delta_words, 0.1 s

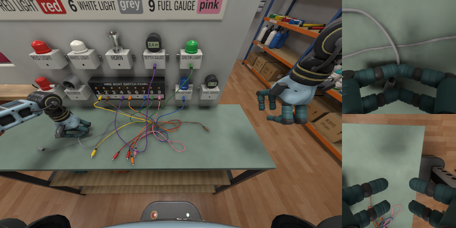R 318 282 244, 0 100 -1, 4 -1 -100, 25, tips 19 -21 109, 19 21 109, -19 21 109, -19 -20 109. L -452 496 307, 0 100 0, -96 0 -27, 0, tips 19 5 109, 19 -7 110, -19 -6 106, -19 5 105. Base. Head 0 48. Camera 502, 0 74 67, 100 0 0

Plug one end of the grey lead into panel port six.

R right 0 open 1t500499500i500500500m500500500r500500500 L up 2 open 5t500511500i500492499m500489503r500511503 E500500
